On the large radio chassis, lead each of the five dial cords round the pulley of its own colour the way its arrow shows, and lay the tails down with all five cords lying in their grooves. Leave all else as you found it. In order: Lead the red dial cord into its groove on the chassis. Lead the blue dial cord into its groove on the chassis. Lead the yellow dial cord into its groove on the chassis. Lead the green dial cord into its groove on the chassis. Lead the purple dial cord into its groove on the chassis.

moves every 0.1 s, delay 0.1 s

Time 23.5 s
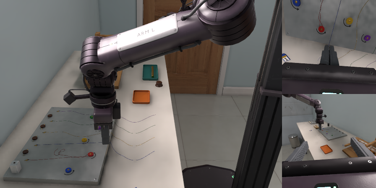C528 R536572548448507415415490551110e613493601 L479620402499600500494500600001e544523373

L491500463500510500500
L489499464499510500500
L486499466499510501500
L484501467500510501500e487497504
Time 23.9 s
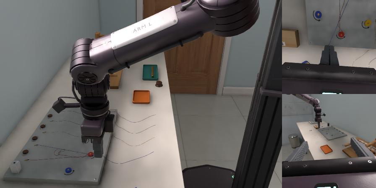C528 R535572548448507415415490551110e613493601 L475620386499600499510501600001e542517369

L483506469500510500500e482501511
L483512473499510500500
L487515482499508501500
L493514490499506501500
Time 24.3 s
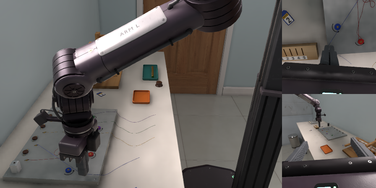C528 R536572548448507415415490551110e613492601 L467623373498600499525501597001e534517373

L499509495
hold
hold
hold
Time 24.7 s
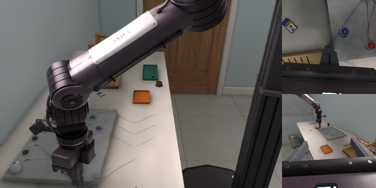C528 R535572548448507415415490551110e613492601 L465627370497600499530502595001e531518376

hold
L504500503
L507499506500499500500
L509499507500494500500
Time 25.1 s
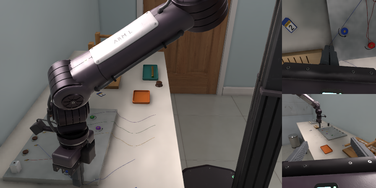C528 R535572548448507415415490551110e613492601 L466627371497600499530502595001e531518376

L509499508500489500500
L508498510500485500500
L507496512501483500500
L506496513501482500500
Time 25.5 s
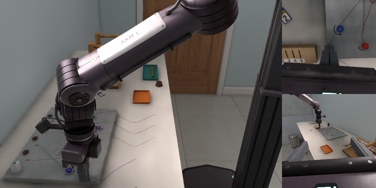C528 R536572548448507415415490551110e613492601 L469626374497600499515502599001e536519374

L504497513501482500500
L502498513500482500500
L501499513500482500500
L500499513501482500500
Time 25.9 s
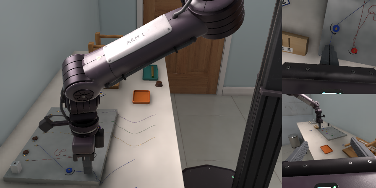C528 R535572548448507415415490551110e613493601 L470625380497600499488501599001e538521374

L499500513501482500500
L497500512500482500500e500510512
L496499511501482500500
L495499510501482500500
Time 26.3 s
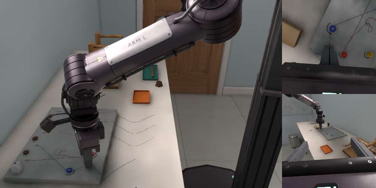C528 R535572548448507415415490551110e613492601 L469626385497600499461500592001e539524378

L493499509500483500500
L493499509500483500500
L492499507501482501500
L492500506500483504500
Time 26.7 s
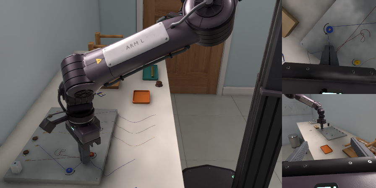C528 R535572548448507415415490551110e613492601 L466626389498600499437499578001e538527382

L492500505499484506500
L492500504500483506500
L491499503501483504500
L491499502501483502500
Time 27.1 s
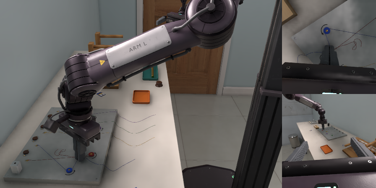C528 R536572548448507415415490551110e613492601 L462626392491600497419494559001e540529384

L490499501502482501500
L490499499502482500500
L490499498502483499500
L492499497502483499500
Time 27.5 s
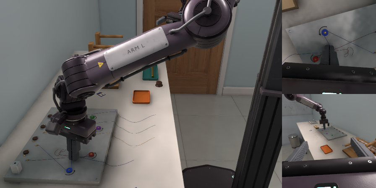C528 R535572548448507415415490551110e613493601 L457626392490600497407492535001e537530388

L493499496502482499500
L496499494502483499500
L499499492501486499500
L501499493500492500500
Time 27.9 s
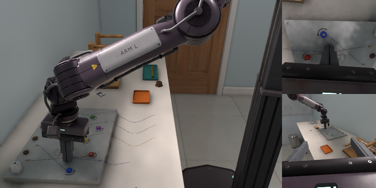C528 R535572548448507415415490551110e613492601 L454626390493600498401493508001e533530391

L502499497500497500500
hold
hold
L501500500500501500515
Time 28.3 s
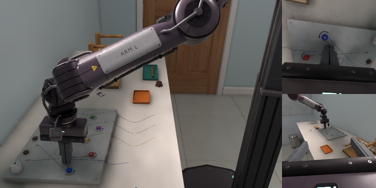C528 R536572548448507415415490551110e613492601 L454626388494600498400494501001e533530392

hold
hold
hold
hold
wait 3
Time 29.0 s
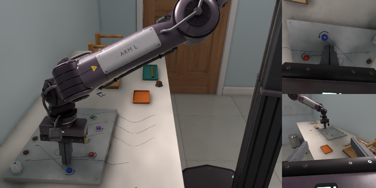C528 R536572548448507415415490551110e613492601 L454626388494600498400494501001e533530392

hold
hold
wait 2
L502492499497504502540e509504498
L503485499494510504540
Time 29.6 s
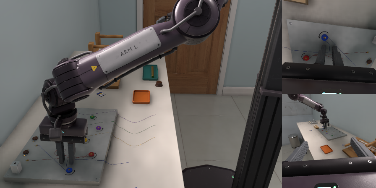C528 R536572548448507415415490551110e613492601 L454626388494600498400494501016e533530392

L506481500493513504540
L509481499492514504540
L511482500491514505540
L513483500491514505540
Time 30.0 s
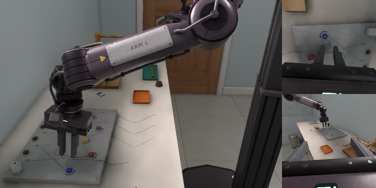C528 R536572548448507415415490551110e613492601 L456619388487599489403489520029e542531386

L515485499492515504540
L517486499492515504530
L518487499492514505500
L519489500491514505500
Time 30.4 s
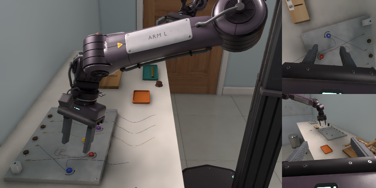C528 R536572548448507415415490551110e613493601 L462612388476595480411487543061e552527376

L519490500491514505500
L520491499492515504500
L521492499492515504500
L520492499492514505500
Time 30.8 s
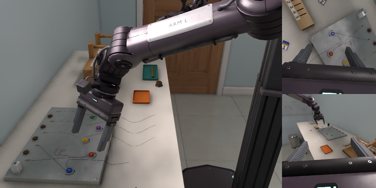C528 R536572548448507415415490551110e613493601 L470607388465590474423488563086e558516364

L521493500491514505500
L521493500491515505500
L521494499492515505500
L521494499492514504500
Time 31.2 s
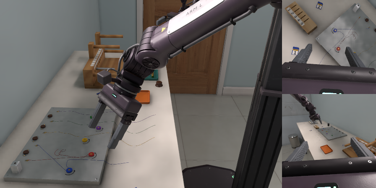C528 R536572548448507415415490551110e613493601 L479604388452583472440493580086e556501355

L519495499492512504500
L515496499494510504500
L508497499497506503500
hold
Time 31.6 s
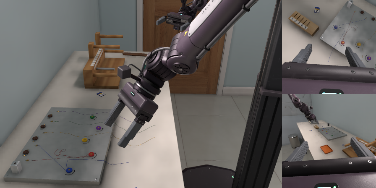C528 R536572548448507415415490551110e613493601 L488602388443577473457499590086e553494352

hold
L500500499500500500500
hold
L502501500500500499460
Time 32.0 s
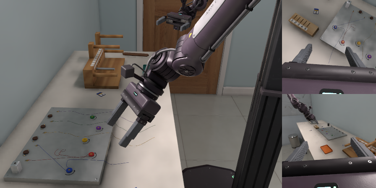C528 R535572548448507415415490551110e613493601 L488602388441577474459500591086e553494352

L504506503501501495460
L505512506503503491460
L506517506504504488500
L507521506505504486500
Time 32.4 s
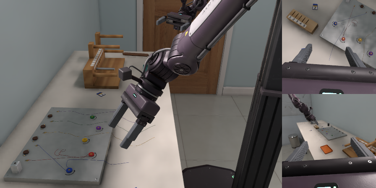C528 R536572548448507415415490551110e613493601 L489605389446581476461501592086e553494352

L506522505506505485460
L506522504506505484460
L506521503505505484463
L505522504505504484500e500525512
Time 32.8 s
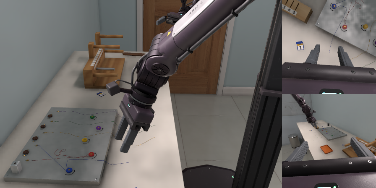C528 R535572548448507415415490551110e613493601 L491615391464592486468502595046e553498354

L504522503505504485500e498528515
L504522502505505485500
L504521502505505485500
L503519502504504487500
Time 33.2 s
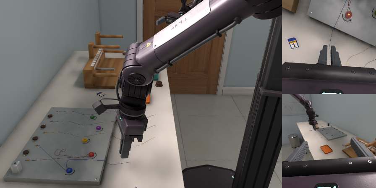C528 R536572548448507415415490551110e613493601 L493625393486599495475501597009e552509360

L502514501503503492500
L502509501501501496500
hold
L501501500500500500500
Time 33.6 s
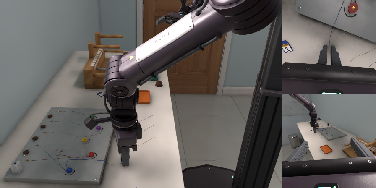C528 R535572548448507415415490551110e613493601 L493631393500600500479500598009e548516366

hold
hold
L501501499500500500497
hold
hold
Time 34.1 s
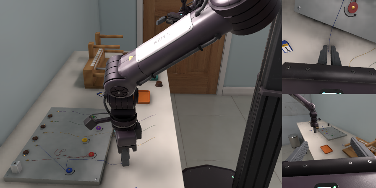C528 R536572548448507415415490551110e613493601 L493631394500600500479500598009e547516366

hold
hold
hold
L498489499
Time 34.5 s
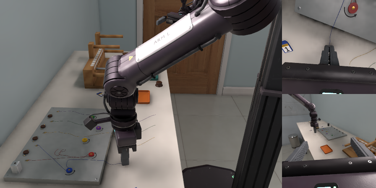C528 R536572548448507415415490551110e613493601 L493631393500600500479500598001e547516366

L495476498
L488466497499502502500
L482462497498504503500
L476462497497508506500
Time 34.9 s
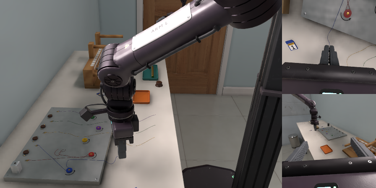C528 R535572548448507415415490551110e613493601 L490623393499600499480500598002e547512363

L473467498495512508500
L473474499494513510500
L473479500494513510500
L474483501494514510500
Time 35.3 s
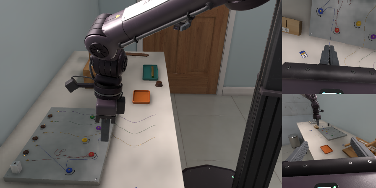C528 R535572548448507415415490551110e613493601 L479608392487599494495506600002e544504359

L475486502494514511500
L475489503494514511500
L474491504494514510500
L474494505494514510500
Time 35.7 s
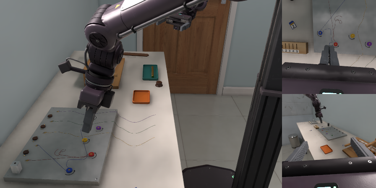C528 R536572548448507415415490551110e613493601 L467602393470595489515516598002e542501358

L474496507494514511500
L473498509494514511500
L473501510494514511500
L471504512494514511500
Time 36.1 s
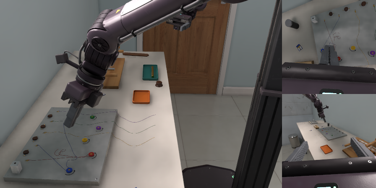C528 R536572548448507415415490551110e613493601 L455600396453588489532529590002e541503360

L470508515495514511500
L470515518495513510500
L470522520495511509500
L474528522497508506500
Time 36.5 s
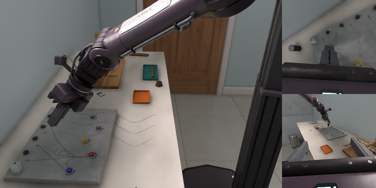C528 R536572548448507415415490551110e613492601 L441605402438578493544542579002e537510366

L479532521499504503500
L486530516500502502500
L493523510
L499512504
